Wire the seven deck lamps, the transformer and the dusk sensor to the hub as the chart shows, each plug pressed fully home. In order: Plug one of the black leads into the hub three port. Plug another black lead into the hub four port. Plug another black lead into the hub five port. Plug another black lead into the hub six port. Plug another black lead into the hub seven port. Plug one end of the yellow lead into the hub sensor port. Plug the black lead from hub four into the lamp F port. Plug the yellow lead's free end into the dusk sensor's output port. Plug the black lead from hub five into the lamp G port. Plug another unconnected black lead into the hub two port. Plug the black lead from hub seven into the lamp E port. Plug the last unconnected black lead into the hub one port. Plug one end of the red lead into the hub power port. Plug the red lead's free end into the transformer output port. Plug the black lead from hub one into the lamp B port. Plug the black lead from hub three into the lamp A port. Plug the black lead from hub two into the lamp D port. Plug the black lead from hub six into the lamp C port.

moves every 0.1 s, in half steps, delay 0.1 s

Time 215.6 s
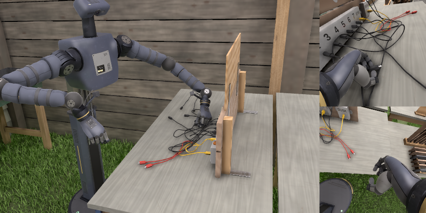C522 R428660547498591542573530439014t518527606i517567608m506543574r490540566l479539560e332595546 L551709668457590489473499596006t518471606i519443607m506456575r490460566l479461560e511625731

Lt502479490i504518488
Lt502480490i504518489m500500497r500500497
Lm500500497r500500497l501500497
Lt501481489m500500497
Lt501480489i504519489m500500497r500500497
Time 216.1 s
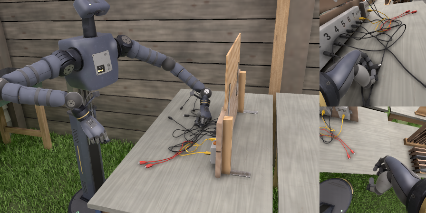C522 R428660547498591542573530439014t518527606i517567608m506543574r490540566l479539560e332595546 L551709668457590489473499596001t519467605i519444606m506456570r490460562l479461557e511625731

Lm500500497r500500497l500500498
hold
Li504520488m500500497r500499497l500500498
hold
Lt501480488m500500497r500499498l500499498
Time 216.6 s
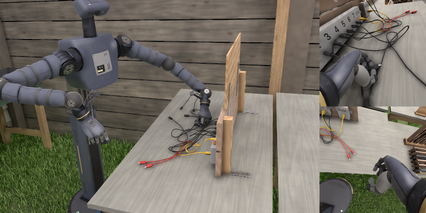C522 R428660547498591542573530439014t518527606i517567608m506543574r490540566l479539560e332595546 L551709668457590489473499596001t519466606i519444607m506456566r490459558l479461553e511625731

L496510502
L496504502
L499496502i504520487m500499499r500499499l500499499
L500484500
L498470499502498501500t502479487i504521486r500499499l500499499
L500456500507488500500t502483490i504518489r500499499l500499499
